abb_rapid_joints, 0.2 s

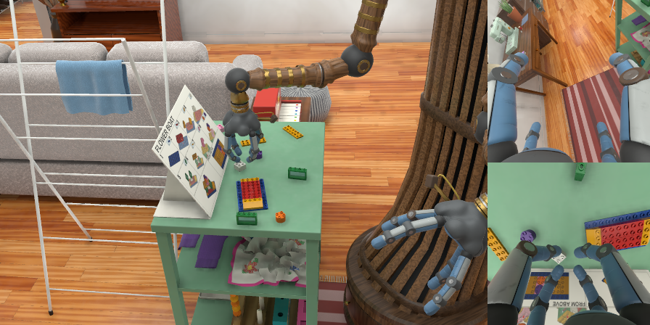R joints 11 8 -2 89 0 -97 -21, 582 -334 839, 0 1 -100, 98 20 0, 42, tips 0 -33 178, 28 0 178, 0 28 178, -28 0 178. L joints 20 3 28 109 43 -90 36, 589 491 1042, 71 -27 -65, -29 -95 8, 195, tips 0 110 179, 110 0 179, 0 -110 179, -110 0 179. Torso joints 566. Base. Camera 1195 1073 1869, -33 -75 -57, -90 44 -7
T_ROB_R: MoveAbsJ [11.1,7.8,-1.9,89.3,0.1,-97.3,-20.9], vmax, fine, tool0;
T_ROB_R: g_MoveTo 41.7;
T_ROB_R: Set_thumb [0.0,-33.3,178.3];
T_ROB_R: Set_index [28.1,0.0,178.1];
T_ROB_R: Set_middle [-0.4,27.9,178.2];
T_ROB_R: Set_ring [-28.2,0.2,178.0];
T_ROB_L: MoveAbsJ [19.7,3.3,28.1,108.9,43.5,-89.8,36.1], vmax, fine, tool0;
T_ROB_L: g_MoveTo 195.4;
T_ROB_L: Set_thumb [0.0,109.7,178.8];
T_ROB_L: Set_index [109.8,0.0,178.8];
T_ROB_L: Set_middle [0.0,-109.8,178.8];
T_ROB_L: Set_ring [-109.8,0.0,178.8];
Set_torso [566.2];
Set_base [0.0,0.0,0.0];

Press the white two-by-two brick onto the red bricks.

T_ROB_R: MoveAbsJ [12.4,8.3,-1.0,88.3,-0.2,-96.9,-23.1], vmax, fine, tool0;
T_ROB_R: g_MoveTo 34.9;
T_ROB_R: Set_thumb [0.0,-30.3,179.3];
T_ROB_R: Set_index [30.1,0.0,179.1];
T_ROB_R: Set_middle [-0.4,29.9,179.2];
T_ROB_R: Set_ring [-30.2,0.2,179.0];
Set_base [0.1,0.0,0.0];
